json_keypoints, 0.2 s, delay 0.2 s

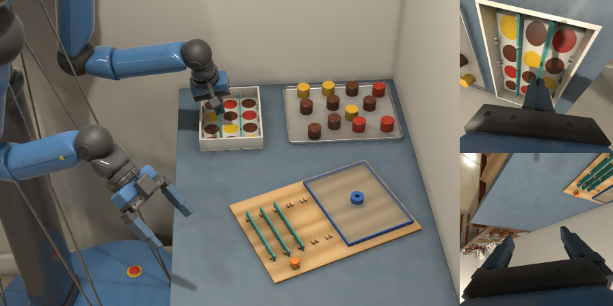R 404 -290 225, 72 -26 -64, 35 94 0, 94. L 354 286 60, 14 27 -95, -95 -24 -21, 3. Base. Camera 798 -1248 1358, -20 71 -68, 97 23 -4
{"right": {"points": [318.2, -257.8, 302.6, 384.6, -343.1, 225.3, 424.1, -236.1, 225.4]}, "left": {"points": [337.1, 253.2, 174.8, 342.7, 282.9, 58.1, 364.7, 288.5, 62.9]}, "base": [0.0, 0.0, 0.000]}

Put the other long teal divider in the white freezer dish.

{"right": {"points": [318.3, -257.8, 302.5, 384.8, -343.1, 225.3, 424.2, -236.1, 225.3]}, "left": {"points": [336.4, 250.9, 163.5, 343.7, 282.5, 47.5, 362.7, 287.3, 51.8]}, "base": [0.0, -0.1, 0.000]}
